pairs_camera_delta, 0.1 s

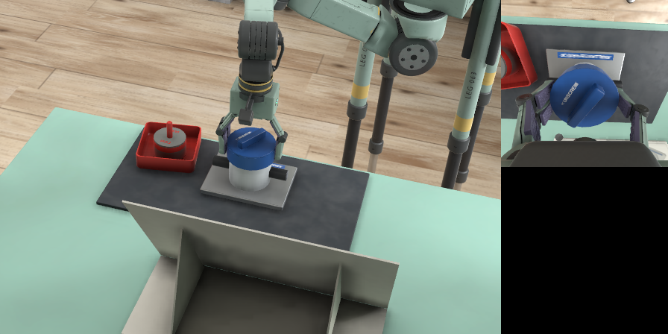R 2 -36 1641, -5 77 63, 97 18 -15, 95. Camera 1114, 4 -77 -64

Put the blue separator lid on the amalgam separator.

position x=+0 y=+2 z=+1 rotation rx=-1.2 ry=+20.4 rz=+16.9 grip=-9
